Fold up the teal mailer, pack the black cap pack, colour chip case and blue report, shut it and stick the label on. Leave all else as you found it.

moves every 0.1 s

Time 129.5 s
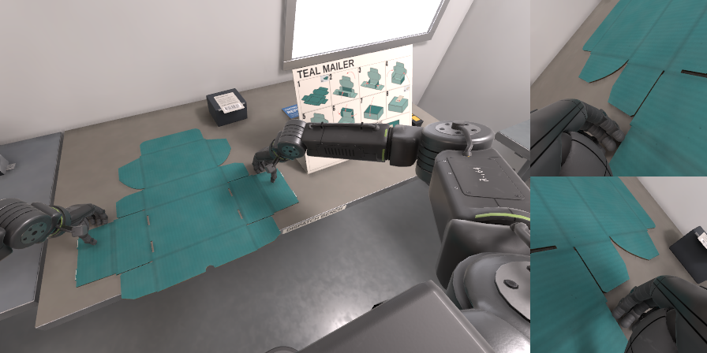C549 R498641372506600495431508572045t513511604i518569606m503568606r490568602l477570591e574573325 L393641326501600492507492401045t513489604i518430605m503432606r490432602l477430592e375573238

R519500457499501500500 L518499458i500502500
R518500458 L518499459
R517500459 L517500461i499502500
R514500467i500498499 L514501468i499502500
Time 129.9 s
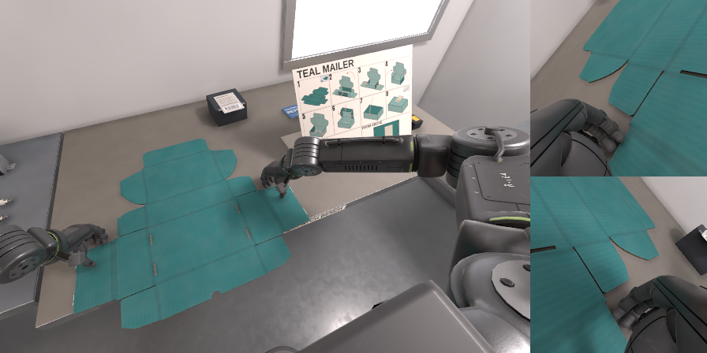C549 R504642360505600494432508572044t513511604i518568606m503568606r490568602l477570591e584572320 L398641314500600492506492401044t513489604i518431605m503433605r490432602l477430592e372571227

R511500475 L510501476
R506500486 L506501486i500502500
hold
hold
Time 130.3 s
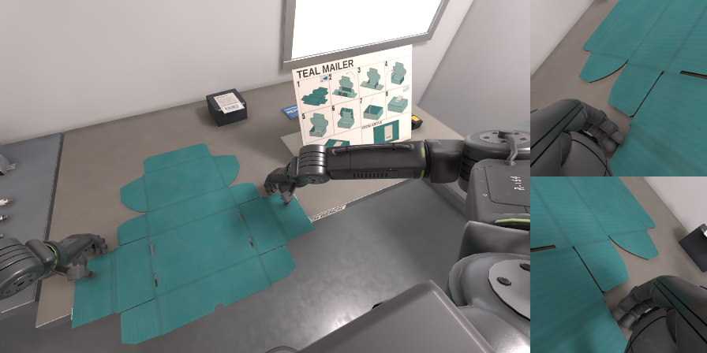C549 R506642354506600494432508572043t513511604i518567605m503567606r490568602l477570592e588572317 L401641308501600492506492401044t513489604i517432605m503433605r490432602l477430592e371571223

Ri500500501
hold
R500497499i500501501m500501500r500501500 L500498500
R496486499501500500500i500502500 L497487504
R489474498502500501500t500498500i500503500m500503500r500502500l500502500 L495476510500500499500t500502500i501500501m500498500r500498500l500498500
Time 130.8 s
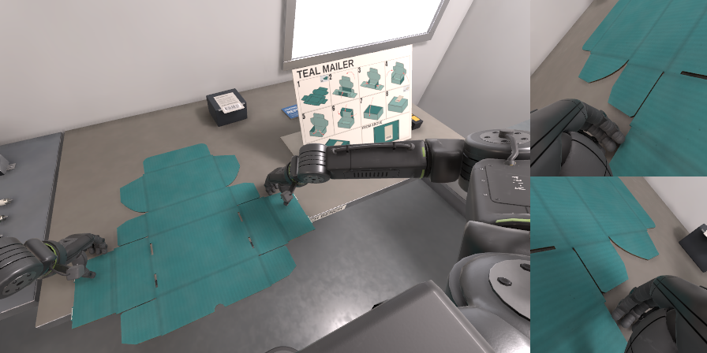C549 R506641353506600494432508572044t513511604i518568606m503568605r490569602l477570591e588571317 L400641308501600491506491401043t513489604i517433605m503433605r490432602l477430592e371571223

R480474488504500504500t500497500i500504500m500504500r500503500l500503500 L492471517501499493500i500499500
R474482477506499506500i500502500m500502500r500502500 L491475521503496487500t500503500i500497500m500497500r500498500l500498500
R470492468507498508500t500495500i500504500m500504500r500505500l501502500 L491483522504494482500i500497500r500498500l500498500
R468495466508497508500t500497500i500502500m500502500r500502500l500502500e489513504 L491491520504493479500t500502500i500497500
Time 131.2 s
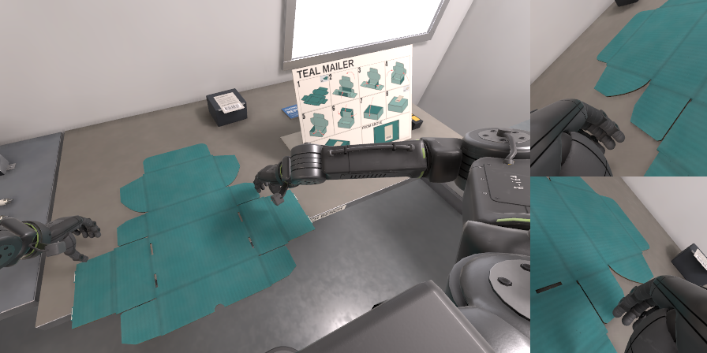C549 R498633348500600500431500572050t513508604i518571606m503571605r490572602l477573591e587572318 L398632315513599494509492401048t513491604i518431605m503430605r490430602l477428592e371568225

R468497464507497509500t500494500i500506500m500506500r500506500l500505499e488515504 L492496519504493479500t500503500i500497500m500498500r500497500l500498500
R468497464508498509500t500498500i500502500m500502500r500502500l500502500e484517505 L492497519505493479500
R468497464507498509500t500493500i500506500m500507500r500506500l500506498 L493498518505493479500t500503500i500497500m500497500r500497500l500498500
R468497465508498508500t500497500i500502500m500502500r500502500l500502499 L493498518505493479500
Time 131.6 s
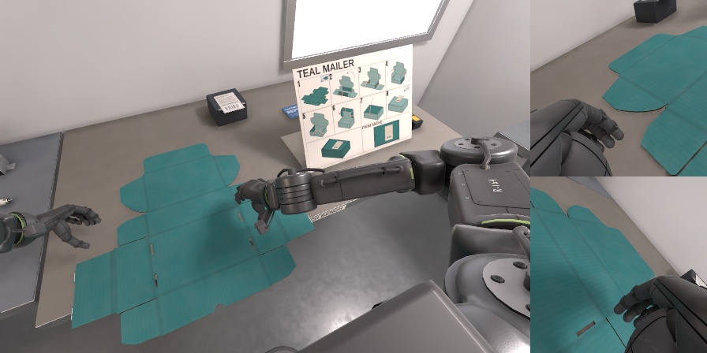C549 R488632338491599508430488570059t512504604i518575606m503575606r490576602l477577591e582578320 L396631321536593499514493401053t513493604i518428605m503428605r490427602l477426592e372570227

R469497465508498508500t500493500i500507500m500507500r500507500l500506498 L493499518505492479500t500503500i500497500m500496500r500497500l500498499
R469497465508498509500t500497500i500503500m500502500r500503500l500502499 L493498518505492479500m500498500r500498500
R469497464508497509500t500493500i500507500m500507500r500507500l500505497 L494499518504492479500t500504500i500497500m500497500r500497500l500497499
R469497464507497509500t500497500i500502500m500503500r500503500l500502499 L494499518504492479500t500502500
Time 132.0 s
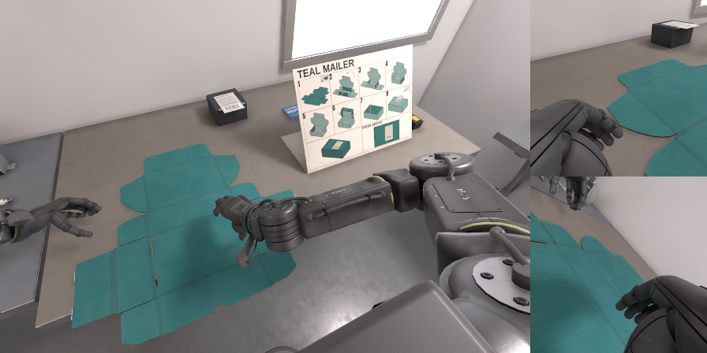C549 R475631324480596519430472566072t512496605i518582606m503581606r490582602l477581589e574588320 L394630329560579509522494403059t513496604i518425605m503425605r490424602l477425592e374575229

R469498464508497508500t500494499i500506499m500507500r500507500l499506497e467528498 L494500518504493479500t500504500i500497500m500496500r500497500l500495498
R470500467507498508500t500498499i500502499m500503499r500503500e467527496 L494500517505493479500t500502500m500498500
R476510473506498506500t500496499i500504499m500505500r500505500l499505497e474524493 L494500517505492479500t500504500i500497500m500496500r500496500l500497499
R484519481504499505500e484521490 L495500518504492479500t500502500m500498500r500498500
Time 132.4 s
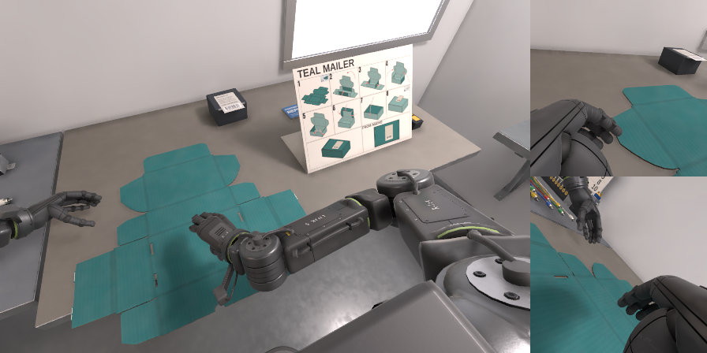C549 R464631314470592526431461561080t512492604i518587605m503587605r489588602l476586587e563597319 L392629336578560518528492405066t513500604i518421605m503421605r490421602l477422591e378583234

R493519489r500502500 L496500518504492479500t500504500i500497500m500497500r500497500l499496498
R498513496 L496500519504493479500t500502500
R501508499 L496500518504492479500t500503500i500497500m500497500r500496500l500497498
R501506500 L496499518504492479500r500498500
